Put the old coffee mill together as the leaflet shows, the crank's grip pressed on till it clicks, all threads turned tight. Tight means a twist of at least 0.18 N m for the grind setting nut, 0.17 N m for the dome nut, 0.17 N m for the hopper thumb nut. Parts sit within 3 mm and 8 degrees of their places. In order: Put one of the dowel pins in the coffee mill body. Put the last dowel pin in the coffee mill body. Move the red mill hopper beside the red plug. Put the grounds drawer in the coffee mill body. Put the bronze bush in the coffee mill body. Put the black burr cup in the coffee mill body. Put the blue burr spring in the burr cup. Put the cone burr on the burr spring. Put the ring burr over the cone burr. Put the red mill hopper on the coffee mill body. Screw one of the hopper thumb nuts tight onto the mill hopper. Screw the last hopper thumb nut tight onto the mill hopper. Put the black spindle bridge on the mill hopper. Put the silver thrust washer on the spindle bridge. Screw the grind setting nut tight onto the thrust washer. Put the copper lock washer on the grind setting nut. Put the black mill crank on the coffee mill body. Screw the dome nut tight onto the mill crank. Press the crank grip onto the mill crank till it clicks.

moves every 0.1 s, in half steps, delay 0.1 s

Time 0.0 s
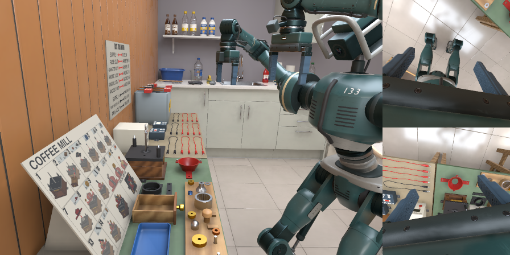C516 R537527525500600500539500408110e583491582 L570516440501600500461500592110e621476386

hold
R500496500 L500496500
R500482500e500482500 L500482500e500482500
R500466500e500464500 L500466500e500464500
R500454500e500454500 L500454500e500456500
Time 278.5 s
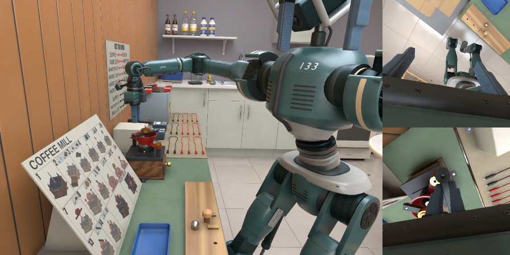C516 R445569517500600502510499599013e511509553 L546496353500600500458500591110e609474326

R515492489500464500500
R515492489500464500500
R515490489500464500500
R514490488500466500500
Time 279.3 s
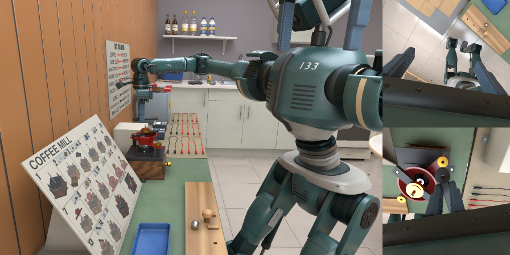C516 R452565512500600501457499590013e514509555 L546497353500600500458500591110e609474326

R516492487500464500500
R515492489500464500500
R515492489500464500500
R514492488500464500500
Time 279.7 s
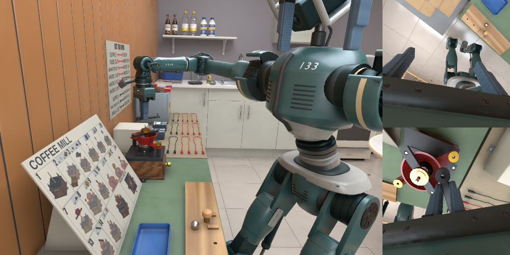C516 R455564510500600501433499575013e515510556 L546497353500600500458500591110e609474326

R514490488500466500500
R514490488500466500500
R515492489500464500500
R515494489500466500500
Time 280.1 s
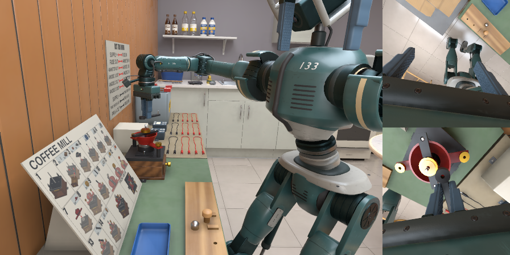C516 R458562507499600501418499557013e516510557 L546497353500600500458500591110e609474326

R512496488500470500500
R510500492499478498500
R507510495499486498500
R504512498500492500500
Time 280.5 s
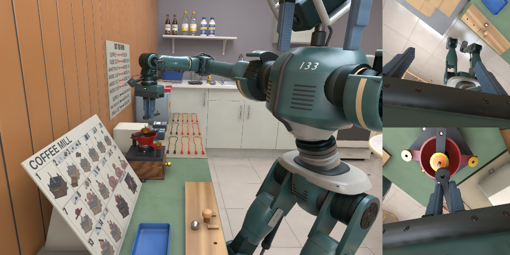C516 R461562505500600501408500538013e516510557 L546497353500600500458500591110e609474326

hold
hold
hold
R499502498
R498504494e496492495
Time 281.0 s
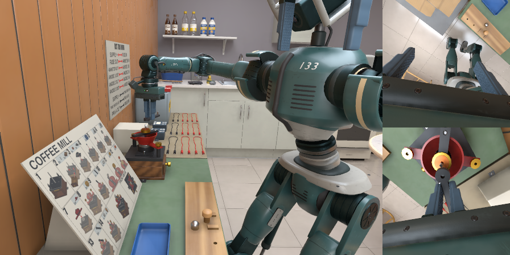C516 R461564505500600501407499537013e516511557 L546497353500600500458500591110e609474326

R497506493502500499500e493490494
R497504493e493494494
R498506494e497496497
R497506493
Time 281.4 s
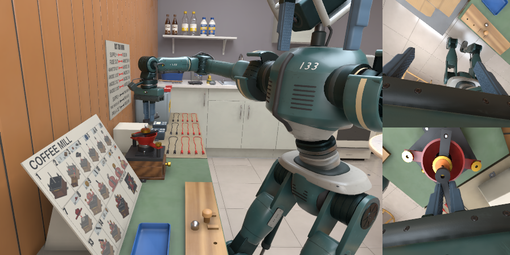C516 R460565504500600502407499537013e514509556 L546497353500600500458500591110e609475326

R497506493
R500506496
R499508498
R500510500
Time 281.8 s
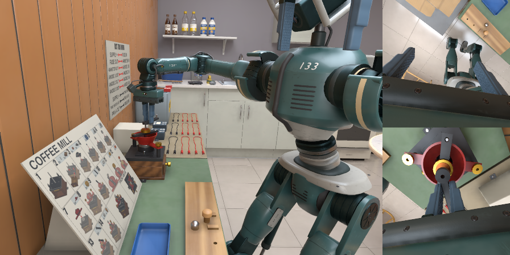C516 R460566503500600502407499537013e514509555 L546496353500600500458500591110e609475326

R500510500
R500508500
R500508500
R500510500
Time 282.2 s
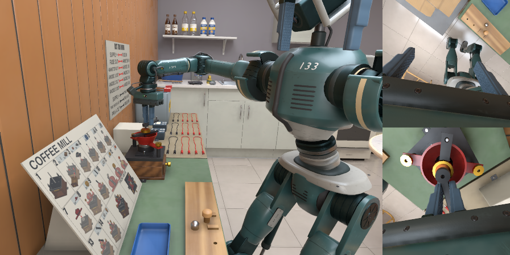C516 R460568503500600501407499537013e514509555 L546496353500600500458500591110e609474326

R500512500
R500500500
hold
hold
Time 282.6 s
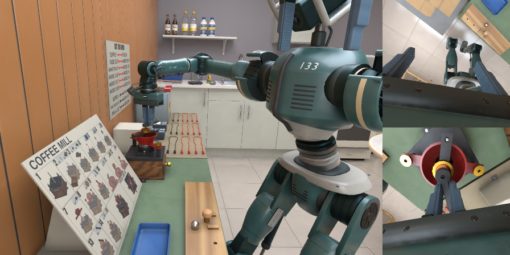C516 R460568503500600502407499537013e514509555 L546497353500600500458500591110e609475326

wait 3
R500500500
R497502499
R499502498
R501502497
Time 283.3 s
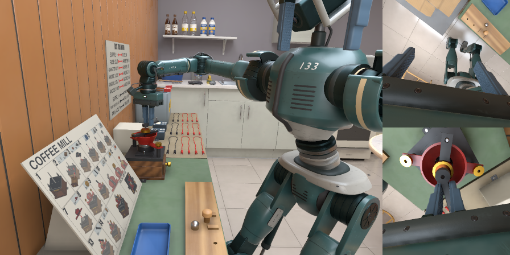C516 R460568503500600502407499537013e513509555 L546496353500600500458500591110e609474326

R504502498
R504502500
R503502503
R502502504
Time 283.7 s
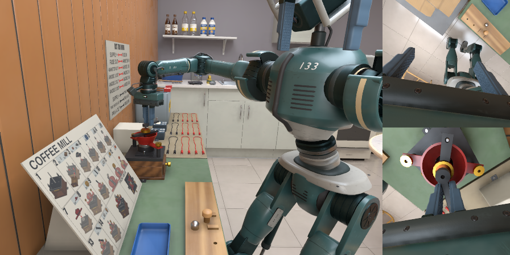C516 R460568503499600501407499537013e514510556 L546497353500600500458500591110e609475326

R500502504
R497502503
R496502500
hold
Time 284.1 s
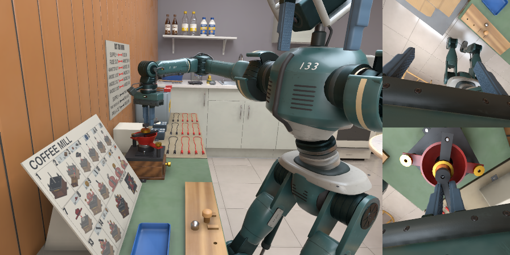C516 R460569503500600501407500537013e514509555 L546497353500600500458500591110e609475326

R499498498
R500498500
hold
hold
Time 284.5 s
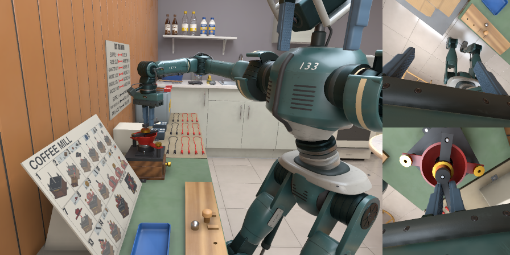C516 R460569503500600502407499537013e514509555 L546496353500600500458500591110e609475326

hold
R500502500
R500504500
R500508500
R500508500
R500506500
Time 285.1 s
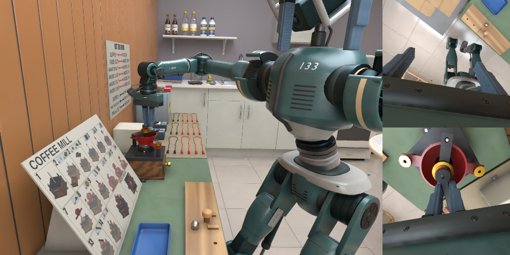C516 R460570503500600501407499537013e514510555 L546497353500600500458500591110e609475326

hold
hold
hold
R500502500500500500510
hold
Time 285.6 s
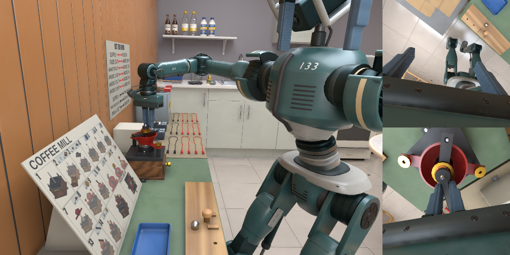C516 R460571503500600501407499537016e513510555 L546497353500600500458500591110e609475326

hold
hold
R500490500
R500472500
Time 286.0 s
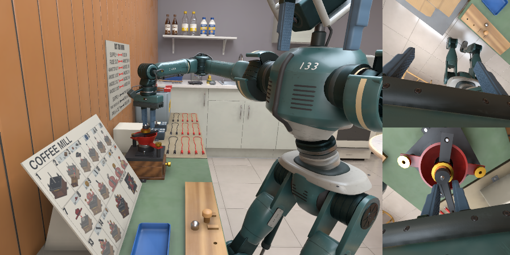C516 R460571503500600502407499537023e514510555 L546497353500600500458500591110e609475326

R500464500
R500468500
R500478500
hold
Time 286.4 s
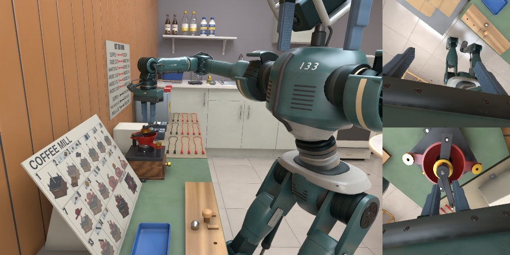C516 R460563503500600501407499537023e514509555 L546497353500600500458500591110e609475326

hold
hold
B499501495
B498504482
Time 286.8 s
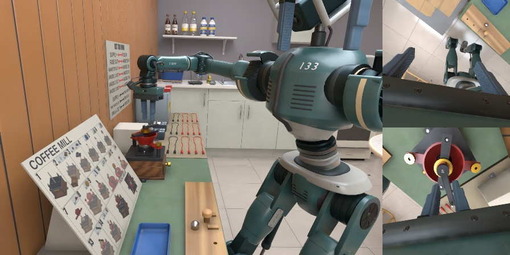C516 R461563504500600502408499538023e514509556 L545497353500600500459500591110e608475326

B496509464
B494513449
B492515441
B492515440
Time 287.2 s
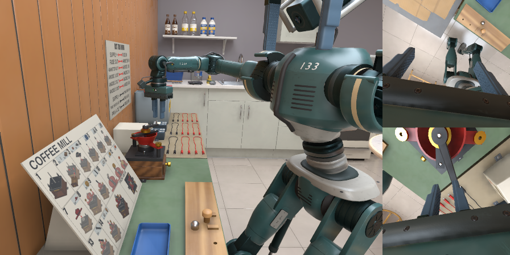C516 R473563518500600502413499550023e534509563 L537497358500600500471500596110e595474322

B494513446
R500500500 B495510459
B497506476
hold
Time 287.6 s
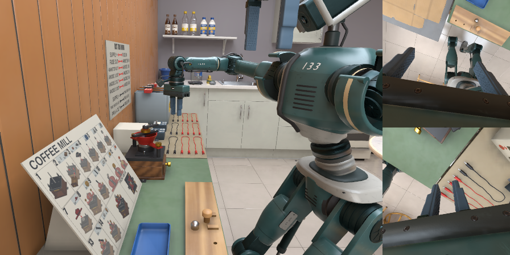C516 R488563531500600501421499561023e554509567 L530496363500600500484500599110e583474320

hold
hold
hold
hold
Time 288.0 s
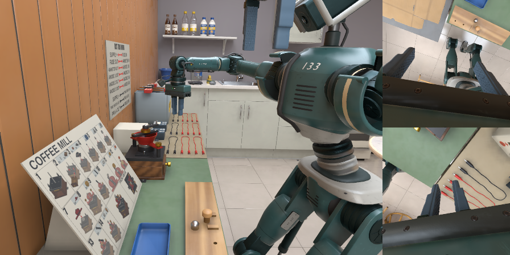C516 R487563530500600502421499561023e553509567 L530496363500600500484500599110e583474320

R500492496
R502486484
R506494458
R509508433500500500503
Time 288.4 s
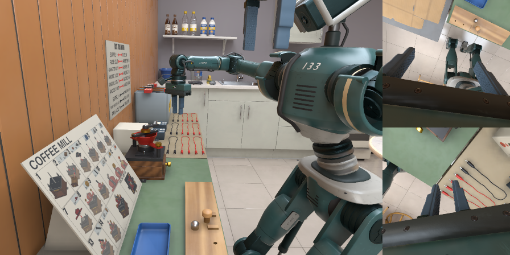C516 R488562524500600502421499561024e552508566 L530496363500600500484500599110e583475320

R510520416
R513528406
R514530403e449478467
R514530403e444480460
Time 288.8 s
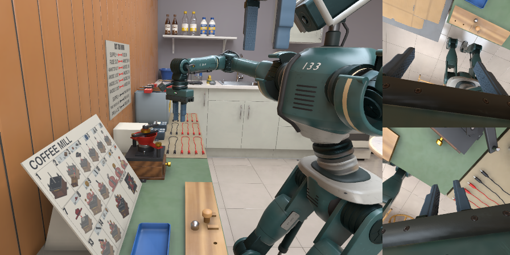C516 R491568504500600502420499561026e543504560 L530497363500600500484500599110e583475320

R514528403e443486457
R514530403498500501503e440490449
R514530403e439490443
R514530403
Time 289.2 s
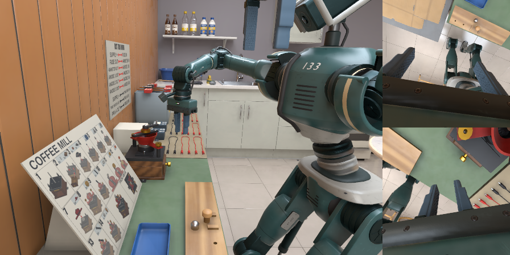C516 R494574485500600501421499561029e529501549 L530496363500600500484500599110e583474320

R514528403
R514528403
R513528401
R514530403500502500503e451504414
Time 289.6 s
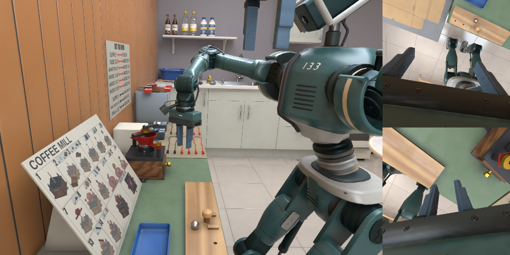C516 R498580463500600501420499561029e517502532 L530496363500600500484500599110e583474320

R514530403e457504407
R512530404
R513528401
R514528403
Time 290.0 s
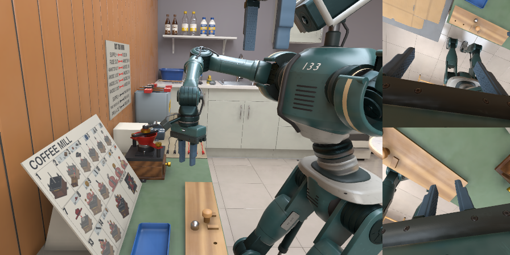C516 R502588439500600501421499561032e508505512 L530496363500600500484500599110e583475320

R514528403
R512530404498500501503
R512530404
R513528406
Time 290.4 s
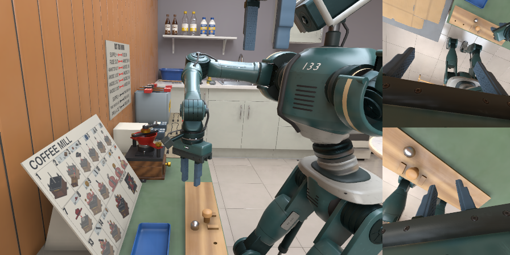C516 R505594418500600501421500561035e506511491 L530496363500600500484500599110e583475320

R513528410
R512528419
R507526445
R503524471
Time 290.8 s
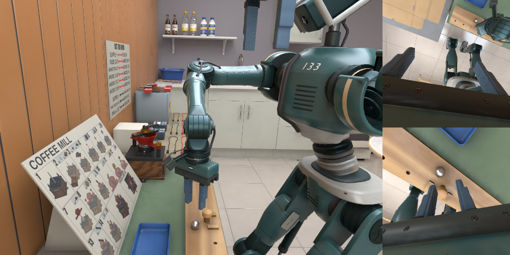C516 R507600403500600501421500561035e509518474 L530497363500600500484500599110e583475320

R499514487
hold
hold
hold
hold
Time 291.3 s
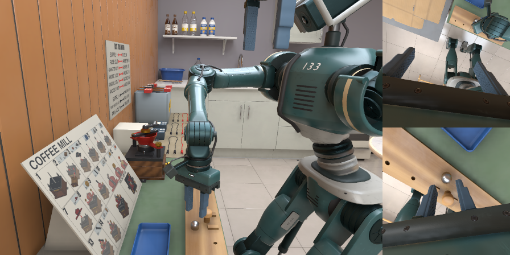C516 R507601402500600500421500561035e509519472 L530497363500600500484500599110e583475320

R500518500
R500536500
R501542502
R501540502
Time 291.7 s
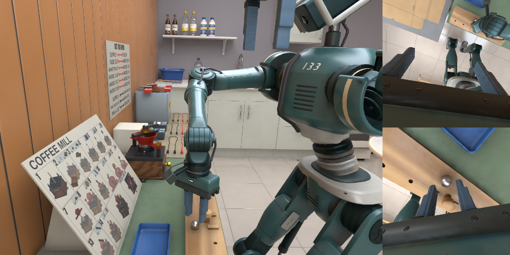C516 R507607402500600500421500561035e510523472 L530497363500600500484500599110e583475320

R500532500
R500522500
R500510500
hold
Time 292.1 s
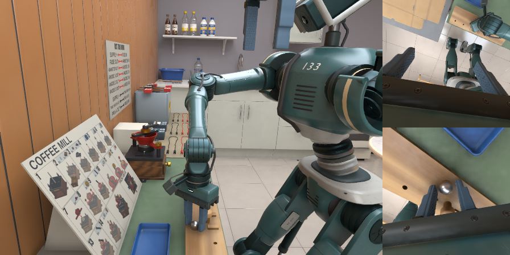C516 R508612402500600500421500561035e510526471 L530497363500600500484500599110e583475320

R500500500
R500500500500500500465
hold
hold
hold
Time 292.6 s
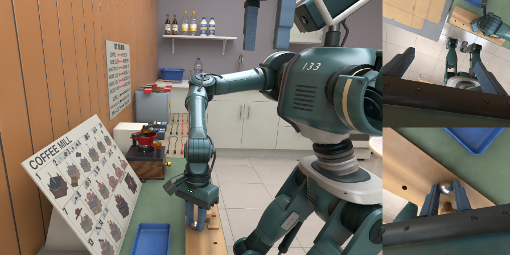C516 R507612402500600500421500561023e510526471 L530497363500600500484500599110e583475320

R498496501
R495482504500498500500
R490464513500494500500
R477452533500484500500e487458536
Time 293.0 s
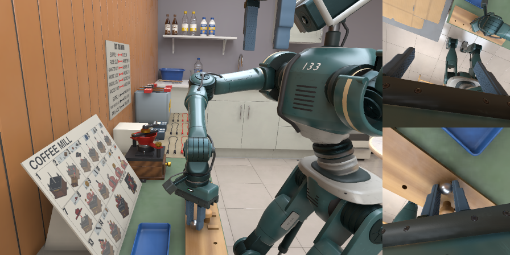C516 R506609403500600500420500559023e510523473 L530497363500600500484500599110e583475320

R460446556500476500500
R450450568499470498500
R447456572499466498500
R444458573500464500500
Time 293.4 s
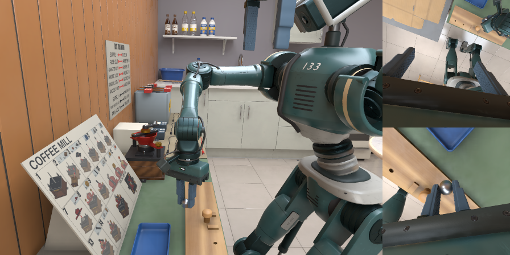C516 R498599415500600500410500544023e506515487 L530497363500600500484500599110e583475320

R445460575502466499500
R445460577502466499500
R448460578500464500500
R450458577500464500500
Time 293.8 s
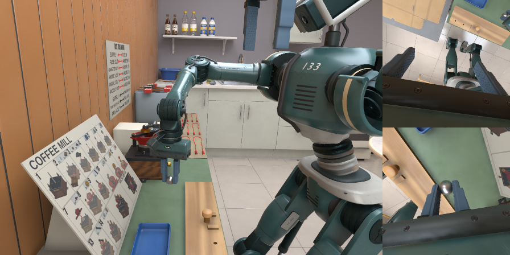C516 R484589433500600500401500515023e506510502 L530497363500600500484500599110e583475320

R452458578500466500500
R455460579501466502500
R458460582503464501500
R461460583502464499500
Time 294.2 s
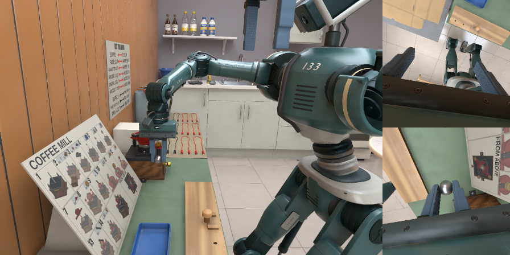C516 R474580451500600501401500488023e509507516 L530497363500600500484500599110e583475320

R462458585500466500500e520482554
R467460587500466500500e521482550
R470458588500464500500
R472460590502464499500
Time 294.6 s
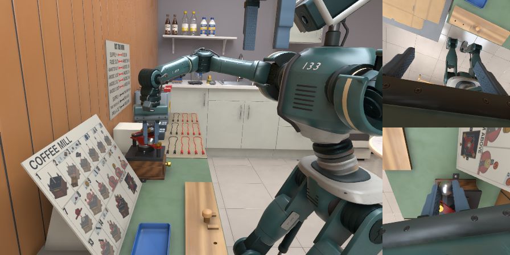C516 R467572468500600500406500466023e514504528 L530497363500600500484500599110e583475320

R471460588502466499500
R471460588500466500500
R471462586500466500500
R475474575500470500500
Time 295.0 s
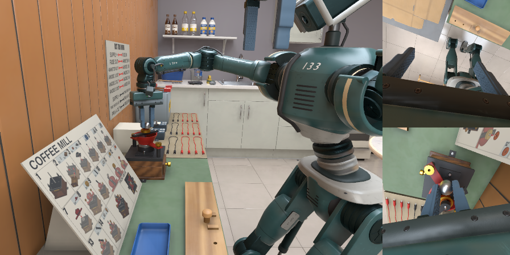C516 R459562490500600500420501440023e519503536 L530497363500600500484500599110e583475320

R483492557502478499500
R489508535503486501500
R494516518501492502500
R497512508500496500500
